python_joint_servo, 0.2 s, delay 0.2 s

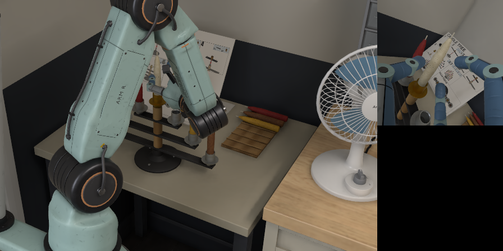R joints 25 11 140 -79 -87 110, 402 69 295, 59 80 -6, 81 -59 0, 51, tips 0 -34 146, 29 17 146, -29 17 146. Torso joints 222. Base. Camera -771 -627 1039, 74 39 -55, 48 -88 2
arm.servo_j([0.440, 0.194, 2.446, -1.380, -1.511, 1.926])
arm.gripper.move(0.051)
arm.move_thumb(0.000, -0.034, 0.146)
arm.move_index(0.029, 0.017, 0.146)
arm.move_middle(-0.029, 0.017, 0.146)
torso.move(0.222)
base.move(0.000, 0.000, 0.000)

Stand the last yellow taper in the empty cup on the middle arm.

arm.servo_j([0.507, -0.074, 2.465, -1.405, -1.245, 2.097])
arm.gripper.move(0.052)
